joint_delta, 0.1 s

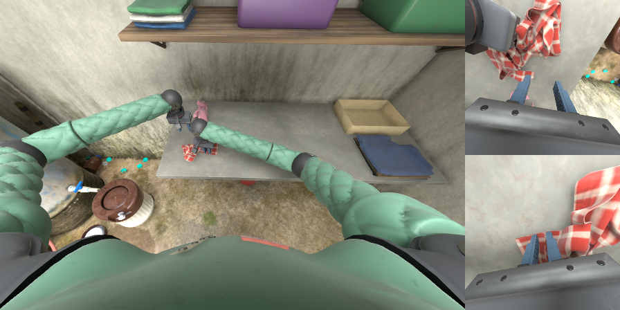R joints 46 11 -71 94 42 -99 82, 666 149 836, 7 -4 -100, 18 98 -2, 16. L joints 57 52 -71 109 62 -84 54, 739 266 946, 14 0 -99, 1 100 0, 46. Torso joints 823. Base. Head 0 55. Camera 137 5 1571, 57 0 -82, 0 -100 0

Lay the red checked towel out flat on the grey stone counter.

R501498500498500500500500 B500500500 E501500
